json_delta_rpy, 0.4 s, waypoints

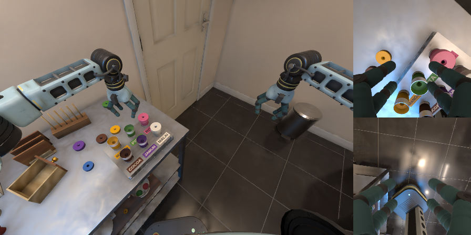R 479 -450 976, 0 -1 -100, -64 -77 0, 48, tips 19 -32 131, 19 32 132, -19 32 131, -19 -32 131. L 558 141 981, 1 0 -100, -26 -97 -1, 49, tips 19 32 131, 19 -32 131, -19 -32 131, -19 32 131. Base. Head -8 50. Camera 131 -13 1421, 64 -9 -77, -14 -99 0

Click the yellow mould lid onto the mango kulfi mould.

{"right": {"position": {"x": 0.0, "y": 0.2, "z": -0.1}, "rotation": {"roll": -0.1, "pitch": 0.0, "yaw": 0.0}, "thumb": {"thumb_x": 0.2, "thumb_y": 0.2, "thumb_z": -0.2}, "index": {"index_x": 0.0, "index_y": -0.1, "index_z": 0.1}, "middle": {"middle_x": 0.0, "middle_y": -0.1, "middle_z": 0.1}, "ring": {"ring_x": 0.0, "ring_y": 0.1, "ring_z": 0.1}}, "left": {"position": {"x": 8.8, "y": 82.0, "z": -48.7}, "rotation": {"roll": -0.1, "pitch": 0.5, "yaw": -14.3}, "thumb": {"thumb_x": 0.2, "thumb_y": 0.2, "thumb_z": -0.5}, "index": {"index_x": 0.0, "index_y": -0.1, "index_z": -0.4}, "middle": {"middle_x": 0.0, "middle_y": 0.2, "middle_z": 0.1}, "ring": {"ring_x": 0.0, "ring_y": -0.1, "ring_z": 0.1}}, "base": {"forward": -0.1, "left": 0.0, "turn_left": 0.0}}
